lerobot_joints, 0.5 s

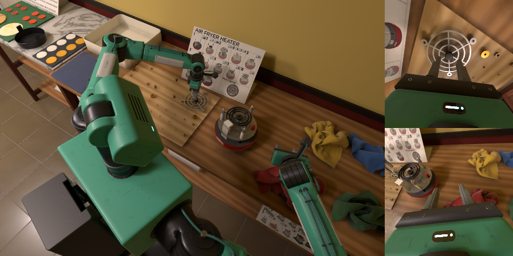R joints 69 69 -68 132 54 -51 39, 567 -215 1101, 69 42 -59, 52 -85 0, 52. L joints 92 51 -107 92 91 -74 -17, 624 336 925, 0 0 -100, -84 -55 0, 40. Torso joints 676. Base. Camera -10 -323 1887, 40 43 -81, 74 -67 1
{"right_j1.pos": 68.9, "right_j2.pos": 68.6, "right_j3.pos": -68.0, "right_j4.pos": 131.5, "right_j5.pos": 54.5, "right_j6.pos": -51.0, "right_j7.pos": 39.4, "right_grip.pos": 47, "left_j1.pos": 91.8, "left_j2.pos": 51.3, "left_j3.pos": -107.5, "left_j4.pos": 91.6, "left_j5.pos": 90.7, "left_j6.pos": -73.5, "left_j7.pos": -16.7, "left_grip.pos": 36, "t1.pos": 675.5, "forward.pos": 0.0, "left.pos": 0.0, "turn_left.pos": 0.0}

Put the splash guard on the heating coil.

{"right_j1.pos": 68.9, "right_j2.pos": 68.6, "right_j3.pos": -68.1, "right_j4.pos": 131.6, "right_j5.pos": 54.4, "right_j6.pos": -50.9, "right_j7.pos": 39.5, "right_grip.pos": 47, "left_j1.pos": 89.0, "left_j2.pos": 50.0, "left_j3.pos": -109.0, "left_j4.pos": 89.9, "left_j5.pos": 89.4, "left_j6.pos": -70.0, "left_j7.pos": -16.7, "left_grip.pos": 36, "t1.pos": 676.3, "forward.pos": 0.1, "left.pos": 0.2, "turn_left.pos": 0.0}
